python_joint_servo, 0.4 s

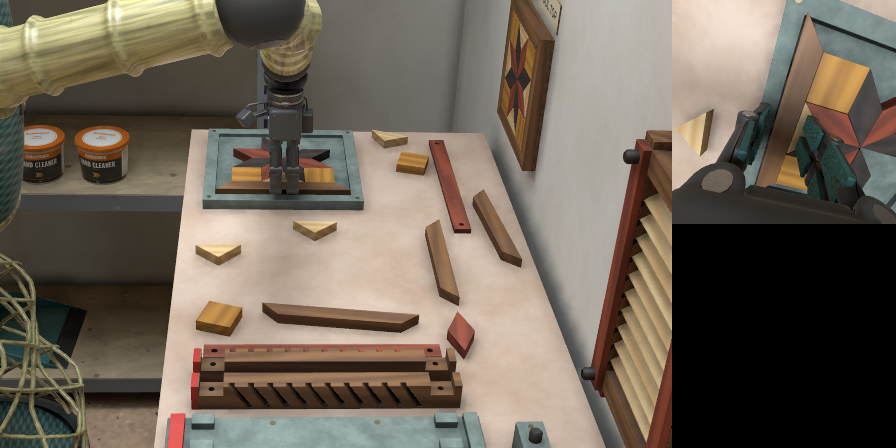R joints 112 18 56 110 102 59 88, 634 56 48, 0 0 -100, 10 100 0, 44. Torso joints 584. Base. Camera 407 -1704 1005, 16 85 -51, 99 -16 4
arm.servo_j([1.952, 0.310, 0.984, 1.926, 1.786, 1.031, 1.544])
arm.gripper.move(0.044)
torso.move(0.584)
base.move(0.000, 0.000, 0.000)

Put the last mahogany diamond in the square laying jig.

arm.servo_j([1.964, 0.333, 0.990, 1.930, 1.798, 1.045, 1.492])
arm.gripper.move(0.049)
